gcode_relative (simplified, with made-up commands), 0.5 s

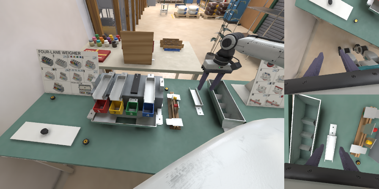R 387 -576 927, 0 0 -100, 51 86 0, 57. L 320 335 1091, 0 0 -100, 1 -100 0, 61. Base. Head -27 46. Camera 141 -37 1358, 61 -32 -72, -46 -89 0

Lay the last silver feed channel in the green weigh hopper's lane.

T1 G91 G1 X0.0 Y-0.6 Z-87.4
